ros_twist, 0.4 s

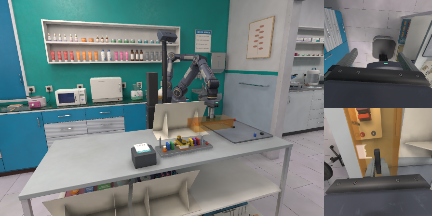R 109 -677 187, -2 -1 -100, -6 100 -1, 14. L 419 151 385, 0 0 -100, 0 -100 0, 110. Base. Camera -527 -1747 537, 25 94 -23, 97 -26 -1

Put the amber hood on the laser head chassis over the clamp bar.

right_twist: {linear: {x: -0.224, y: -0.055, z: 0.036}, angular: {x: 0.01, y: -0.01, z: 0.01}}
right_gripper: {position: 0.007}
left_twist: {linear: {x: 0.000, y: 0.000, z: 0.000}, angular: {x: 0.00, y: 0.00, z: 0.00}}
left_gripper: {position: 0.110}
cmd_vel: {linear: {x: 0.000, y: 0.000}, angular: {z: 0.000}}
